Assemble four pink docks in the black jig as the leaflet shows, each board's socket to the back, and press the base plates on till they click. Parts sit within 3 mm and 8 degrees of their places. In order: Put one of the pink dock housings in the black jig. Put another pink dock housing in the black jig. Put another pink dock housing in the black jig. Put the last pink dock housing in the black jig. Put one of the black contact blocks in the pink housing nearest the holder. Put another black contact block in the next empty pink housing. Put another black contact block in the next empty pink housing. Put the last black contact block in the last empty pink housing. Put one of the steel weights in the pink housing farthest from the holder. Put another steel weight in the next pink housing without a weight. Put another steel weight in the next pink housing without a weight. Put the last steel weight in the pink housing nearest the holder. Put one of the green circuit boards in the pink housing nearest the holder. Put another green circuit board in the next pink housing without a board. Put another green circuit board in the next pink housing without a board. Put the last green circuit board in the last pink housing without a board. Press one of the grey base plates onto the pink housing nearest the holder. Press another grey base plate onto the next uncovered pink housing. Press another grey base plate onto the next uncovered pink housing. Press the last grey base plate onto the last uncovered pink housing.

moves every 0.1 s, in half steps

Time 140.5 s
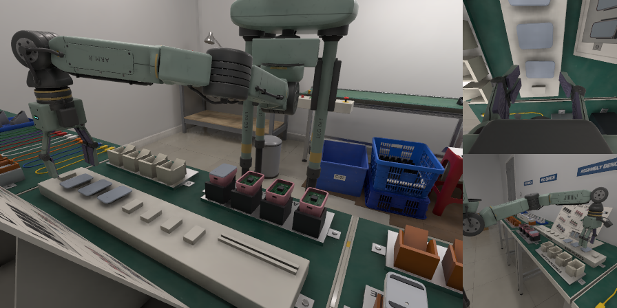C523 R408562380500600500443500418073e497512380

hold
hold
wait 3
R500508500
R500518500
R500528500
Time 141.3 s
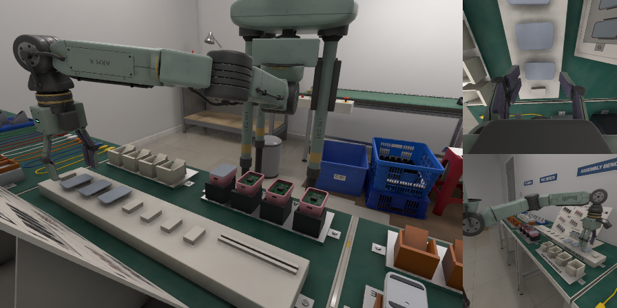C523 R408565380500600500443500418073e498513379

R500532500
R500526500
R500516500
hold
R501502499
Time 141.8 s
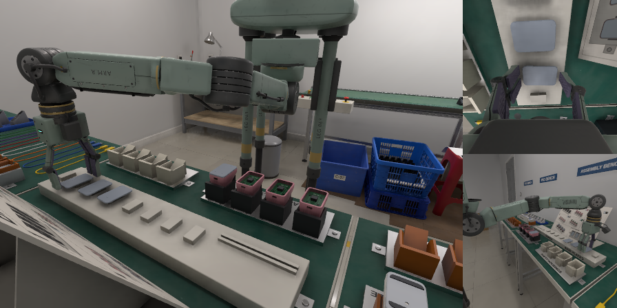C523 R408569380500600500443500418073e498516379

R500500500500500500483
R500500500
hold
hold
hold
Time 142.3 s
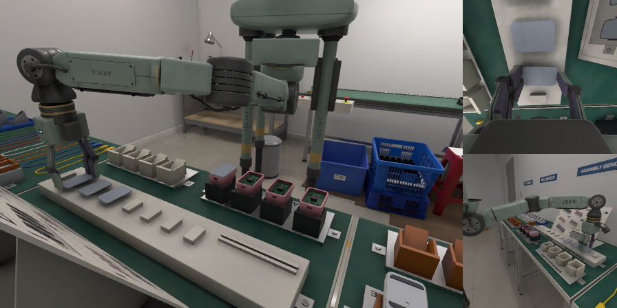C523 R408570380500600500443500418064e498516378

hold
hold
hold
hold
hold
R500482500500500500490
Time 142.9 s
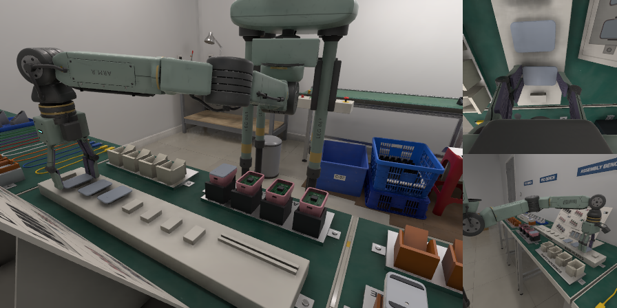C523 R408570380500600500443500418064e498516379

R503462500
R514444499
R531438496
R568450492
R600476492501498499500
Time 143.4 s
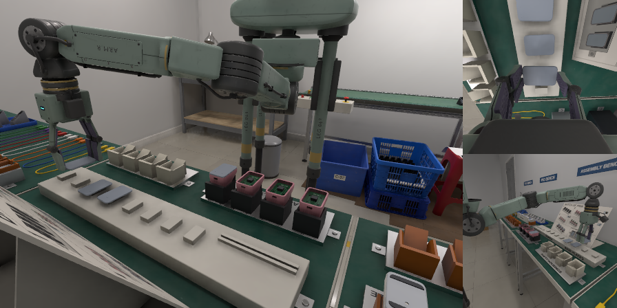C523 R415557380499600500443499418063e505509377

R623492488
R628498488501498499500
R628500488501498499500
R626500488
R626502488503498497500
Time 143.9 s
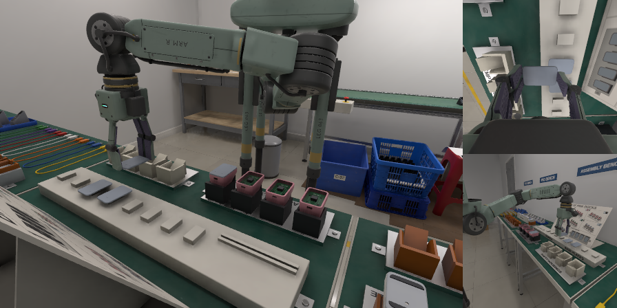C523 R448555376499600499445499417063e538507371

R628502488e623512505
R628502488501498499500e624516514
R628500488e620516524
R630500487500498497500
R627502487501496499500
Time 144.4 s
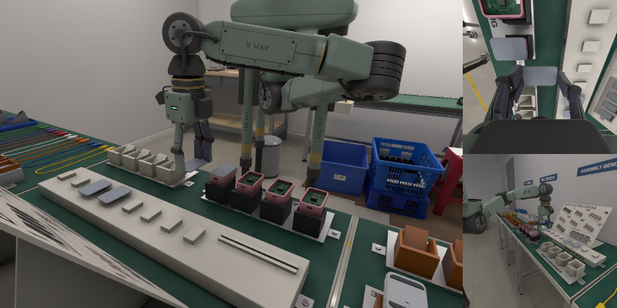C523 R482555373499600499446499416063e571510375

R621502490
R613500490e602492564
R594502489e582484562
R569506493
R542510496
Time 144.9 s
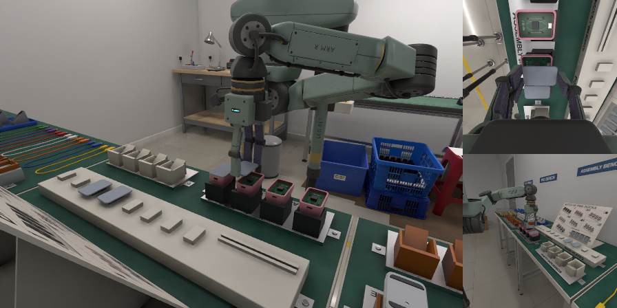C523 R508556370499600500447500415063e595512389

R521512498
R508508500
hold
hold
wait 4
R497508500
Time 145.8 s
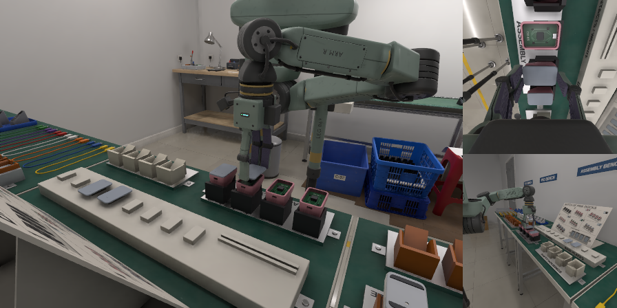C523 R511558370500600500447500415063e598513391

R493516502
R493518502
R497516500
R500514500
R500512500
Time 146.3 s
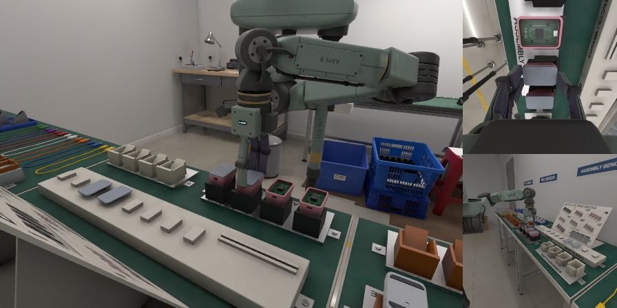C523 R510561370500600500447500415063e597515390

R500516500
R500522500
R500526500
R500530500
hold
